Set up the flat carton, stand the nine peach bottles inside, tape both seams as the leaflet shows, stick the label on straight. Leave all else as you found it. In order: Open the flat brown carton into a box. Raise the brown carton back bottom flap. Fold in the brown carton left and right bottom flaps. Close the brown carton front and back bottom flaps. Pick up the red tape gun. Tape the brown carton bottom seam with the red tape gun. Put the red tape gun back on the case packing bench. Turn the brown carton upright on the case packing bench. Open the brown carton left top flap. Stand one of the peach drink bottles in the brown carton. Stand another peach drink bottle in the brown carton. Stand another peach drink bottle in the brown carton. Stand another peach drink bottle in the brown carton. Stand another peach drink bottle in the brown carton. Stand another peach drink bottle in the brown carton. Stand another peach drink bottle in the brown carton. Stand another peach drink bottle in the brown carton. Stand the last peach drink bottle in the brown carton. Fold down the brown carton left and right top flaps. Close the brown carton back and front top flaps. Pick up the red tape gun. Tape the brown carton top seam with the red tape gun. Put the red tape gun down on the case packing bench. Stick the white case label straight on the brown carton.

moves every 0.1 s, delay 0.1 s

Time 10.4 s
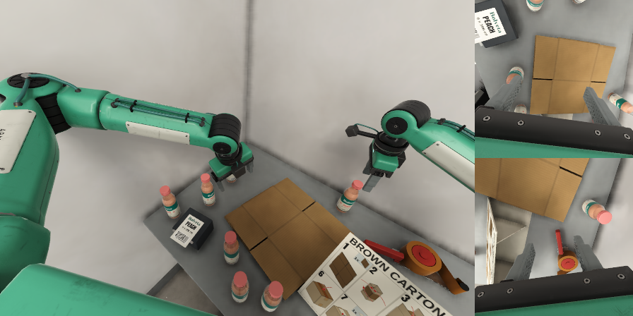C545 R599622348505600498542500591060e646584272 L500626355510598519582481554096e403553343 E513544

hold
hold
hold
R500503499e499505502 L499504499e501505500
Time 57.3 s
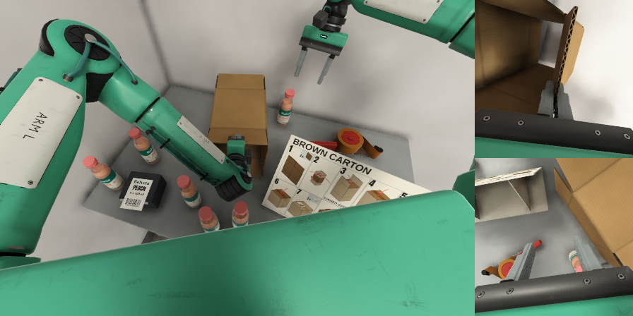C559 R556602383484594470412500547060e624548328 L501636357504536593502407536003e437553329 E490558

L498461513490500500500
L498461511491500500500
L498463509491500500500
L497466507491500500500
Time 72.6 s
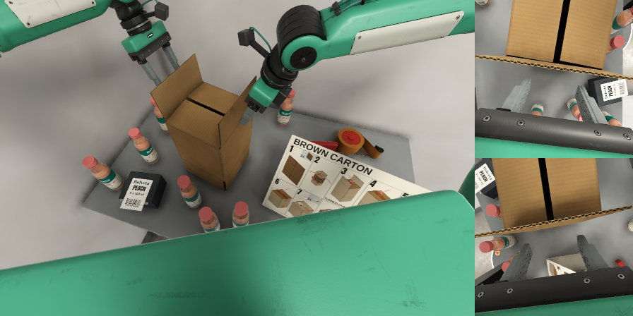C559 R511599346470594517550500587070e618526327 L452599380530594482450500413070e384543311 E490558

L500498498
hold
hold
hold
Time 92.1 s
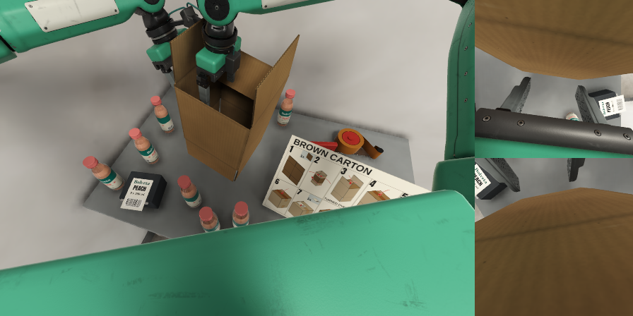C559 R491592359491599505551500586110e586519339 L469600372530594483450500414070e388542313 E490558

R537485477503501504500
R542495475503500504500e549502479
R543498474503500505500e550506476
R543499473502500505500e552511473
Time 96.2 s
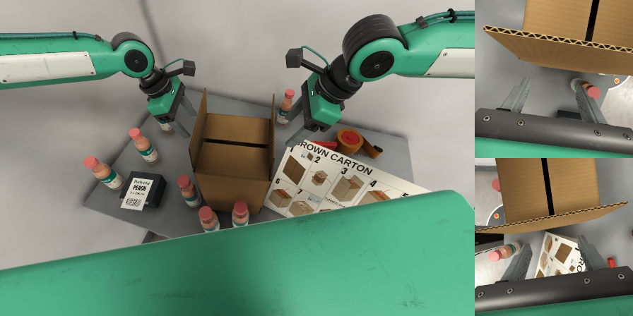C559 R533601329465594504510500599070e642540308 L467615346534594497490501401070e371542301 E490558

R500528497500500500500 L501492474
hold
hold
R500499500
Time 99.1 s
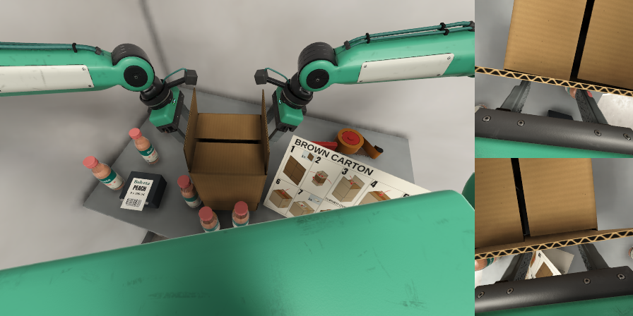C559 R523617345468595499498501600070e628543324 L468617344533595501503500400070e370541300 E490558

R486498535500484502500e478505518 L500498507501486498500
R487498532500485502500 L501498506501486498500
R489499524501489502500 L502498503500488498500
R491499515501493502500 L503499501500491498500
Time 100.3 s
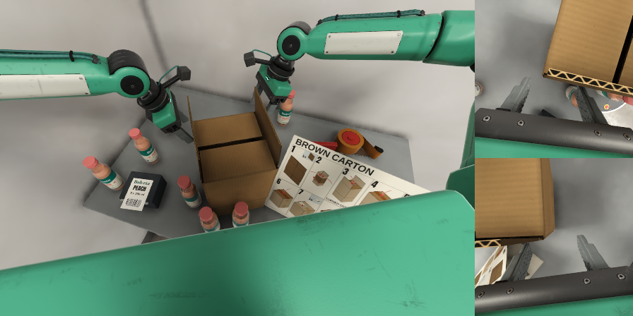C559 R518619366468594489467501595070e618547332 L465619348532594511531500405070e369541298 E490558

R506457503e504484495 L491458498e494483488
R502456504e500484497 L494456501
R500472503500500500500 L497471502
hold
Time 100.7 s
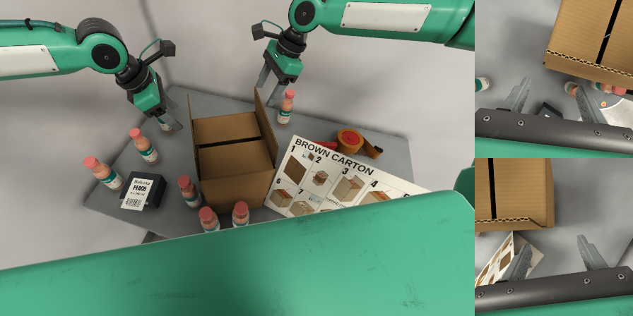C559 R522602368468594489468500595070e621540330 L460602348533594511532500405070e365533293 E490558

R500499499
hold
hold
hold
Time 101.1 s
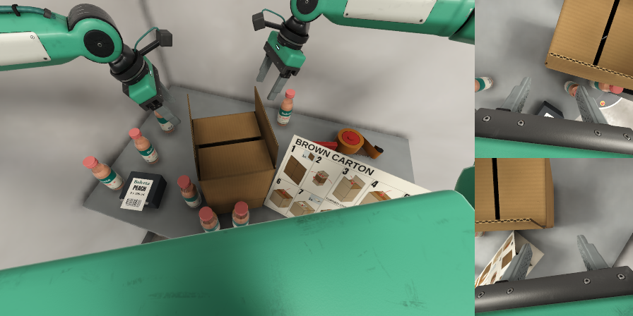C559 R522600368468594489468500595070e621539329 L460600348533594511532500405070e365532292 E490558

L500499498
L500499498
hold
hold
R501485499505487498486 L494481512504513504487
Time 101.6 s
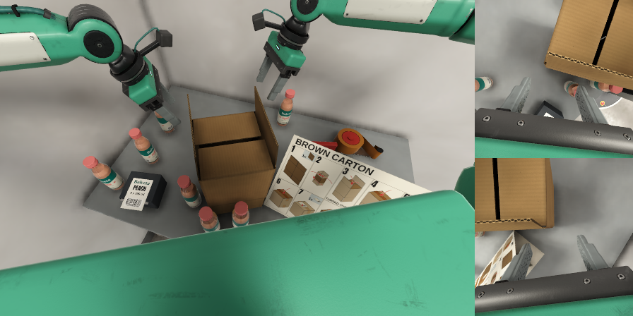C559 R522600368468594489468500595070e621539329 L460600347533594511532500405070e365532292 E490558

R501470499510474497500 L487462526507525508500
R500465496512470496500e491483502 L485455531507530509500
R499469491511470495500e491483502 L485456530506530509500
R497477481510469495500e492487502 L486455529506530509500
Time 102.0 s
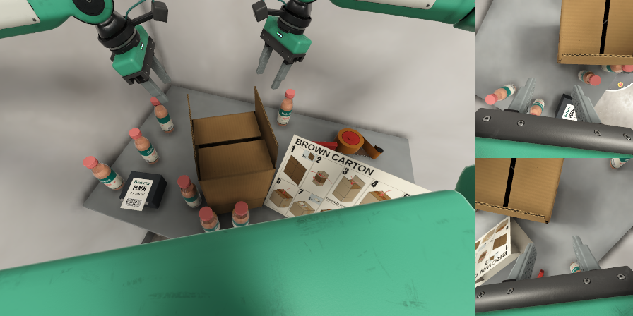C559 R522590368475596491441492580056e619534329 L456587357527596509502509400057e368529294 E490558

R495487472509469495500e493491502 L490457523506530509500
R494495468508470495500e492494503 L504474497505530509500
R493499466507469494500e492495504 L518493471504531508500
R493501465506469494500e490495505 L524508457503531508500
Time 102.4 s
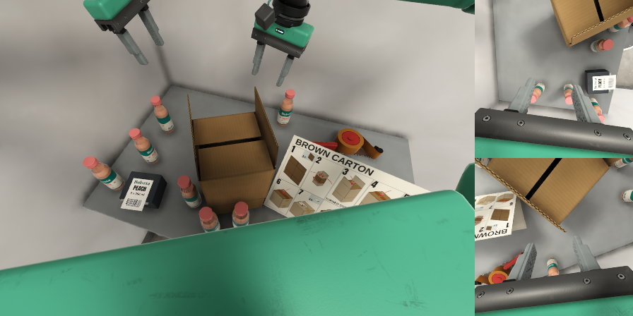C559 R520584358485599495410489542056e616530329 L453571364518598505456513411057e375523298 E490558

R493502465505469494500e488495506 L523517453502531508500
R493502466504469493500e486494507 L523521453501531507500
R493502469503471493500 L524522453500531507500
R495501480502482496500 L524522453500531507500e514501512
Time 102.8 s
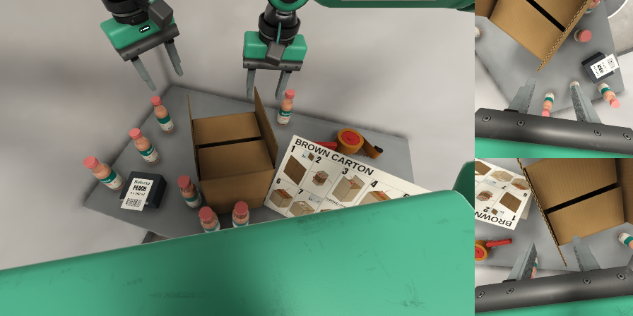C559 R517585343496600499400496495056e611527332 L463577346508600503418508443057e377522300 E490558

L522519457499528506500e516500513
L514511473499517503500e510500508
R501499499 L506503490e503501503
hold
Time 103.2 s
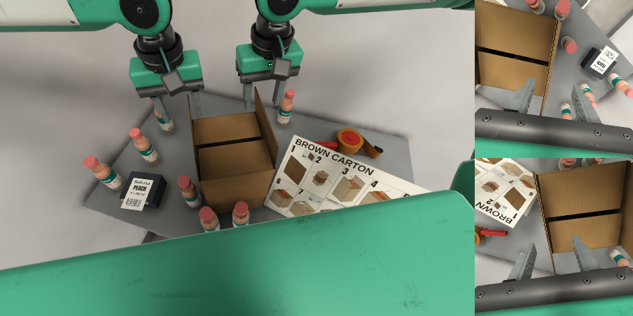C559 R516585339500600501402500479056e608526333 L472585329500600501402500479057e383522305 E490558

hold
L499499499500500500500
hold
R503507500 L503507500
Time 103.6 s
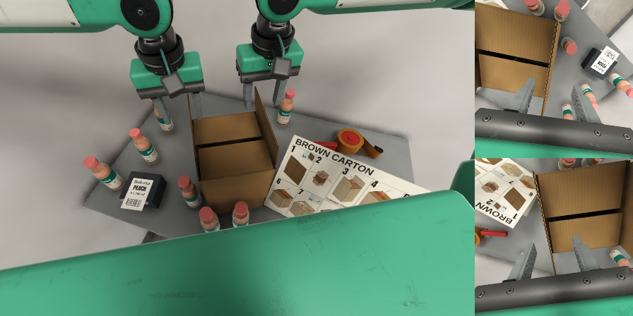C559 R516585338500600500402500479056e609526333 L472585329500600500402500479057e383522305 E490558

R508521503 L508521503
R509530504 L509530504
R506532502e503516503 L505532503
R501529499500499500500e499512504 L501529500
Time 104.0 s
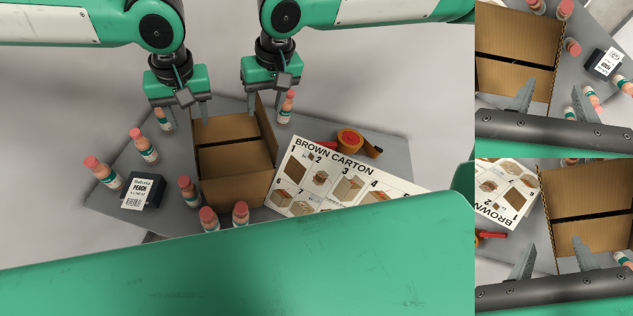C559 R519593340500600500402500479056e611531334 L475593330500600500402500479057e386526308 E490558

R498524498 L499524497
R499516498 L499516497
R500506498 L500507498
R500501498 L500501499
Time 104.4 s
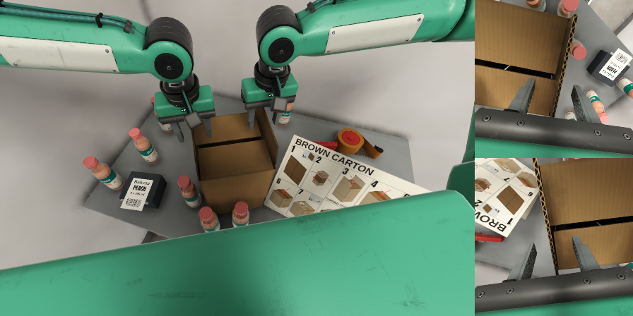C559 R519604340500600500402500478056e611535335 L475604330500600500402500479057e386532310 E490558

hold
hold
hold
hold
R500499500 L499499500
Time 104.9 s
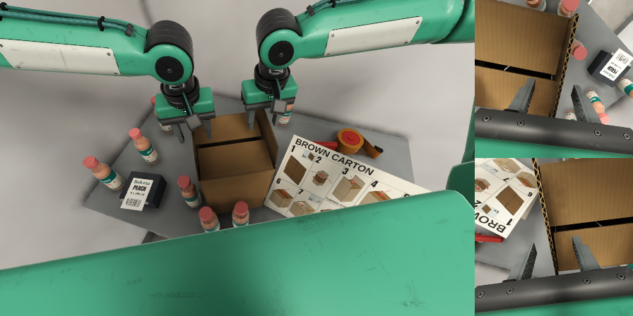C559 R519604340500600500402500478056e611536335 L475604330500600500402500479057e386532310 E490558

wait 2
R499499499
hold
R500499499500500500460 L500499499500500500460
R500499499500500500460 L500499499500500500460
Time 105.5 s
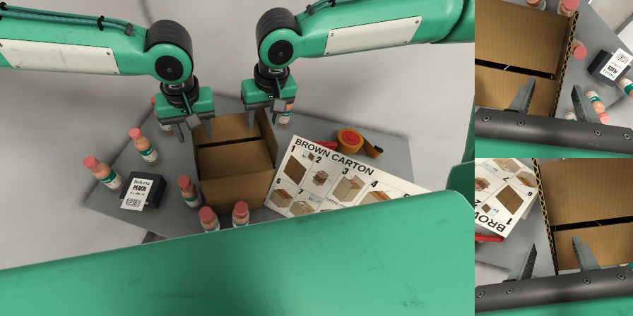C559 R519604340500600500402500478056e611536335 L475604330500600500402500479057e386532310 E490558

R500499499500500500460 L500499499500500500460
L500500498500500500467
hold
hold
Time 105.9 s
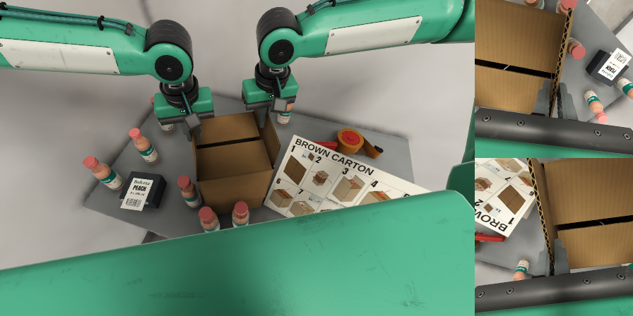C559 R520604341502600500402502479003e611536335 L474604330498600500402498478008e386532310 E490558

hold
hold
hold
R494493497 L506494500e496499497
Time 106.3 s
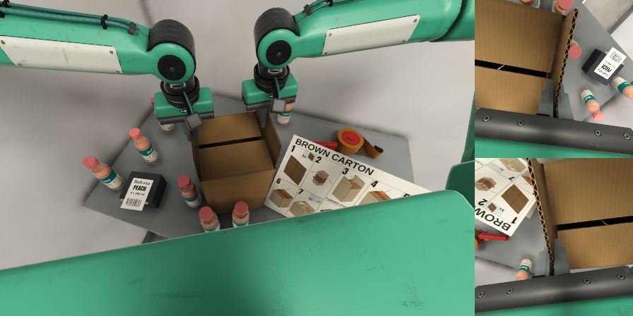C559 R521604341504600501402504479003e610535335 L473604330495600499403495478003e387531311 E490558

R494488498 L506489501
R493488500 L506488503
R492492504 L504491507
R489495512 L502495515
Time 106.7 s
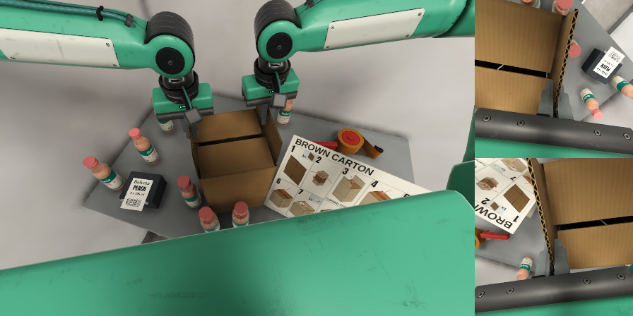C559 R520602341504600501402505479003e610533335 L473602330495600499403495478003e387529310 E490558

R486498521 L500498522501500494500
R484498528499497505500e493503505 L498498526501498494500
R483498531500495505500 L498498527502496495500
R484498531500494505500 L499498526502495495500e499505501
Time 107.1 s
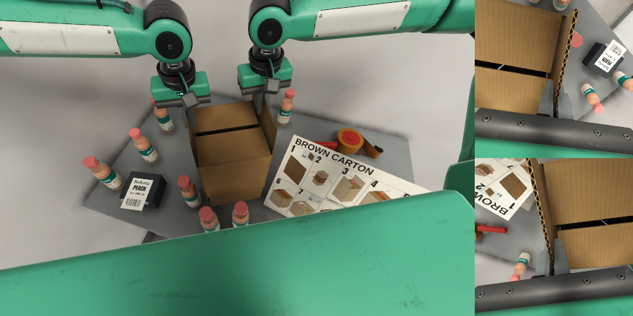C559 R518600350505600500403505477003e606534337 L471600339495600498403495476003e386530310 E490558

R484498529499493505500 L500498524502495495500e499505501
R485498525499494506500 L501498519502495495500e498507501
R487498519499494505500 L502498515502495495500e498507501
R489498512499496505500 L504498510e498504500
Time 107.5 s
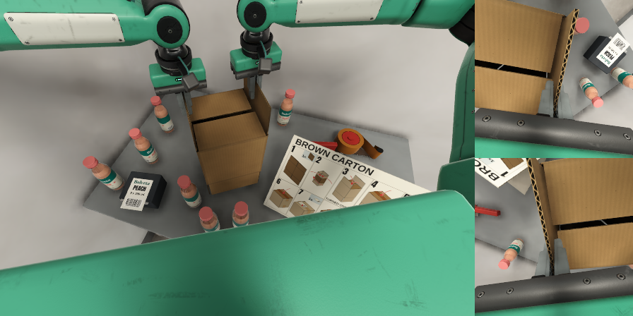C559 R514600363505600501405505470003e601535340 L468600348495600498405495469003e387531311 E490558

R491499505499497505500 L505499506502499495500
R492503500 L506503503
R493507497 L506507501
R493508497 L506508501
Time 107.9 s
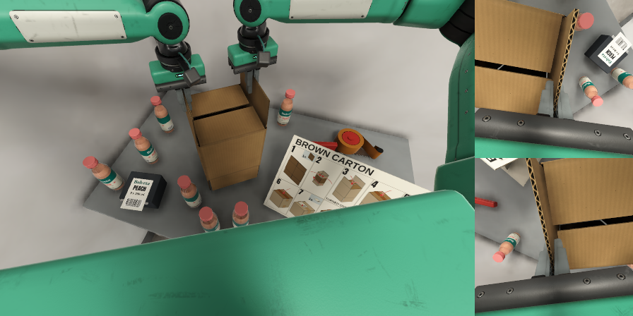C559 R513601369504600501406504465003e599536341 L467601352495600498407495464003e388532311 E490558

R493506497 L506505501
hold
hold
L506500501
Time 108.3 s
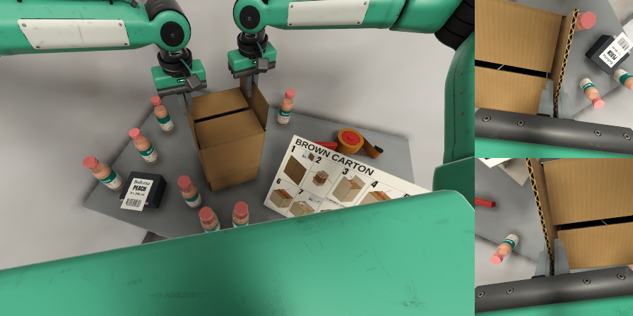C559 R512604369504600501406504465003e598537341 L467604352495600498407495464003e388533312 E490558

hold
R493499496499500505540 L506500501502501495540
R493499496499500505540 L506500501502501495540
R498499498499500504540 L502500500501501496534
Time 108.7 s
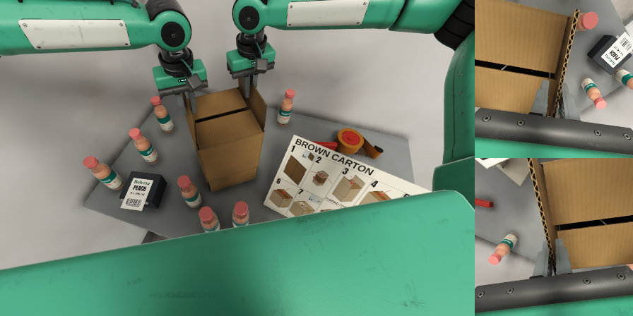C559 R511604369502600501406503465018e598537341 L468604353497600499407497465027e388533312 E490558

R500499498499500502522
R500499498
hold
hold
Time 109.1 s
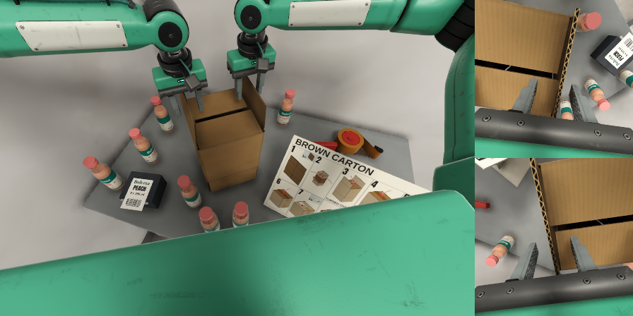C559 R511604368500600500406500465051e599538341 L469604353500600500406499465050e387534311 E490558

hold
R500497499 L500497499
R500484499 L500484498
R500470499 L500470498
R500461498e498482496 L500461498e501483496
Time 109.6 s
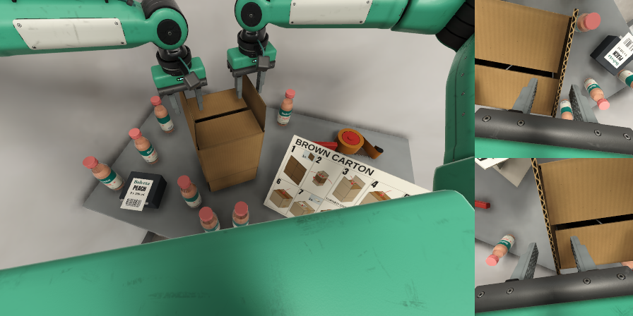C559 R511602368500600500406500465051e599537340 L469602352500600500406500465050e387533311 E490558

R500457498e497480496 L500458498e503479495
R500461498e497483497 L500461499e503482495
R500470498 L500470499
R499483500 L500484499
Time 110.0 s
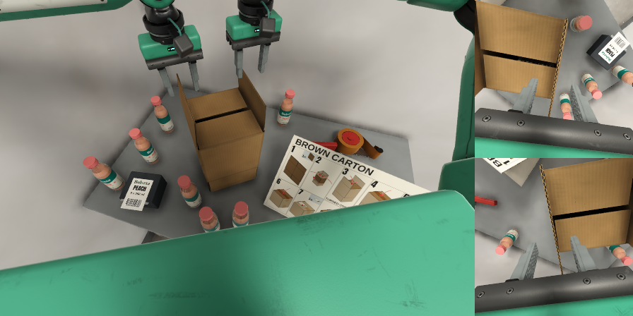C559 R511585369500600500406500465051e599529339 L469585353500600500406500465050e387525308 E490558

hold
R500500499
L500499499
hold
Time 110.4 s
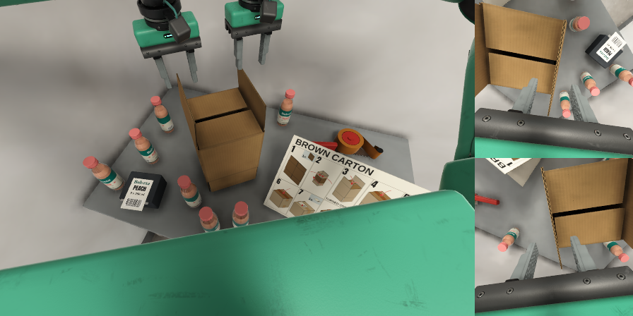C559 R511580369500600500406500465051e599528338 L469581353500600500406500465050e387523308 E490558

hold
hold
R501500498 L500499498
hold
R500499499
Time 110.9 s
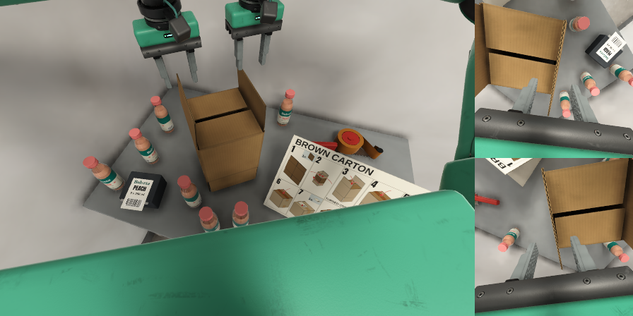C559 R511581368500600500406500465051e599528338 L469580352500600500406500465050e387523308 E490558

hold
hold
R504500500499514503519 L500486479501487497520
R508501502497528506500e512504496 L501472458501474495500e482482478
R509500501495532506500e514503495 L502466450501471494500e481477473
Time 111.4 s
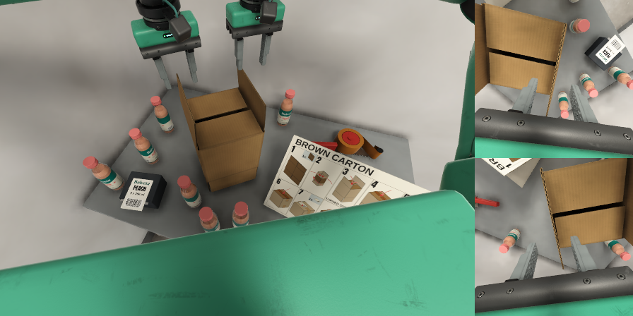C559 R511581368499600500405499467051e601528338 L469580351500600500407500463050e386522306 E490558

R509499501495532506500e513504495 L503466450501471493500e482478473
R509501504494533506500e513505495 L501467451499470493500e482479471
R508503504493533505500e512506495 L499470456498470492500e483482470
R508503504492532505500e511506496 L492485474498471492500e481493474
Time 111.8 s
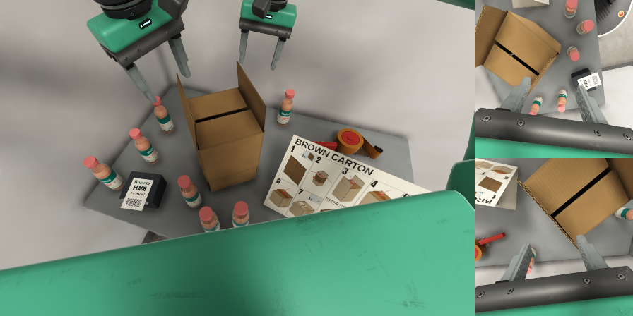C559 R516582371487599495403489523070e607529335 L470564328511599505438510423070e377511293 E490558

R508504503491531505500e511506495 L485503494497471492500e479506481
R506506503490531504500e510506496 L483519517496471492500e482516491
R504508502489531504500e509506496 L484530534495471491500e487521500
R504509501489531503500 L486534541495471491500e490522505
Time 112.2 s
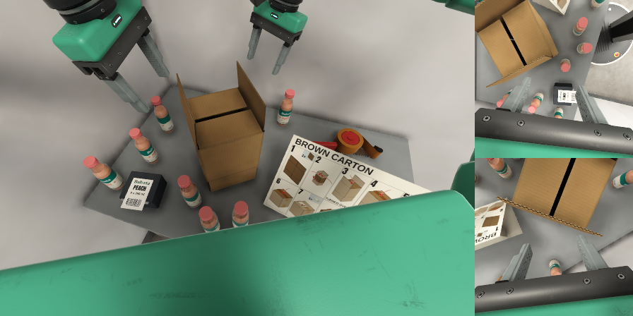C559 R519584373477597491427489568070e613532333 L465564326520598508479512403070e369512285 E490558

R503513500489529503500 L487535540495472491500e492522506
R501528499493520502500 L488539535495472491500e493523506
R501542498497509501500 L490543528495474491500e495524507
R500531498 L494549516497483495500e497524509
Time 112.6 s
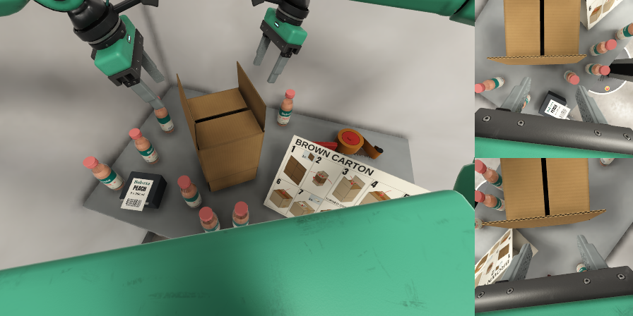C559 R520592373469594488460499592070e617535331 L459581343529595511523504403070e365522286 E490558

R500510499500500500500 L498550506e498523510
R500499499 L500532500e499515507
Le501503503
hold
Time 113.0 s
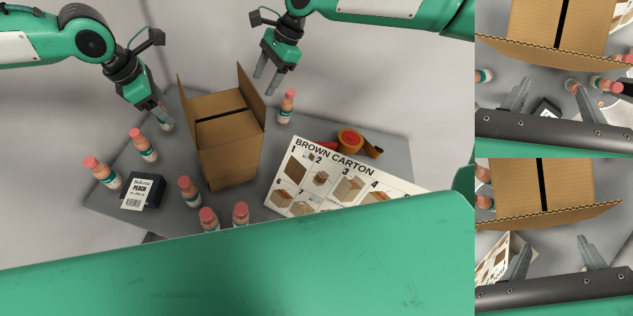C559 R520600373468594487462500593070e617538331 L457600347531594512538499407070e364530289 E490558

hold
L500500499
L500500499500500499500
R499499500
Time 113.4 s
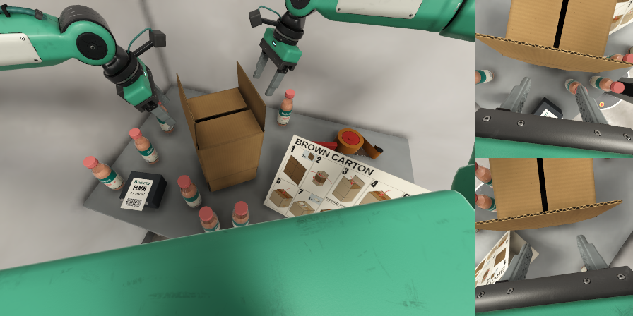C559 R520600373468594487462500593070e617538332 L457600347531594513537500407070e364530289 E490558

hold
hold
hold
R488499490500502500500 L512499504500502501500
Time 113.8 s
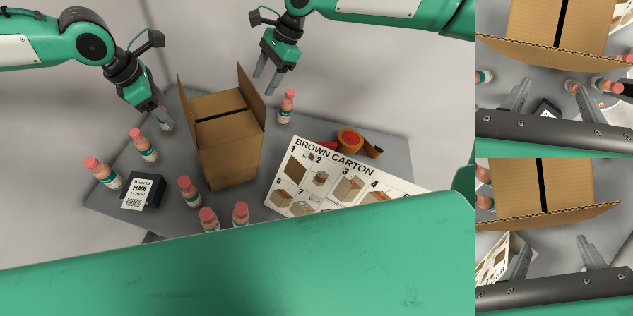C559 R520600373468594487462500593070e617538332 L457600347532594513537500407070e364530289 E490558

R476500483500503500500 L523499509500503500500
R473502484499502501500 L526502510
R475505488 L524505509501500499500
R477509490500500501500 L523509506501500498500e517503518
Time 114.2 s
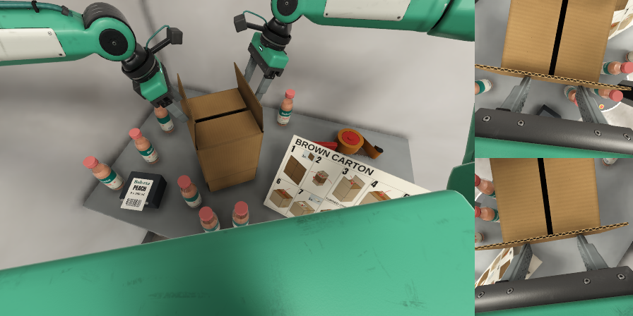C559 R511601368467594488465500594070e613538334 L466601351532594512535500406070e370530296 E490558

R480512490500500502500 L520511505e514504515
R488509493 L513508502e509505510
L506504500e504504505
hold
